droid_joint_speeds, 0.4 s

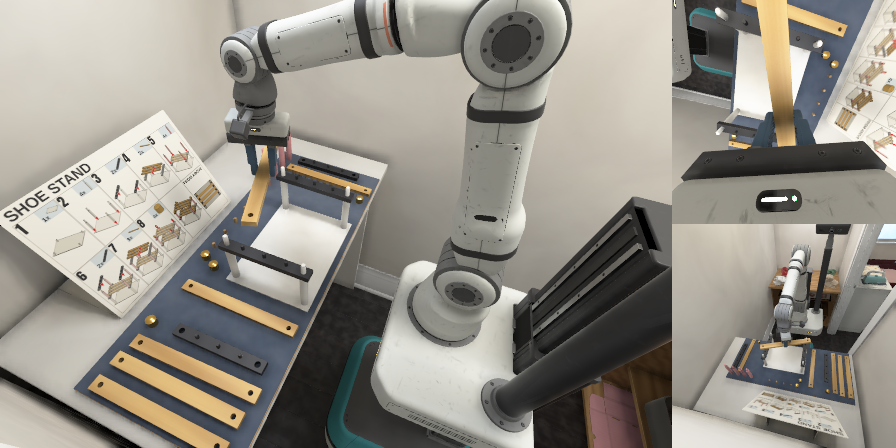R joints 5 8 104 0 68 67, 508 -36 1138, 1 0 -100, 95 32 1, 27. Torso joints 503. Base. Camera 198 428 1572, 20 -64 -74, -93 -35 6

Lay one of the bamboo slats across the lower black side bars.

[0.06, 0.18, 0.31, -0.02, -0.48, 0.59, 0.84, 0.000, 0.000, 0.000, 0.000]
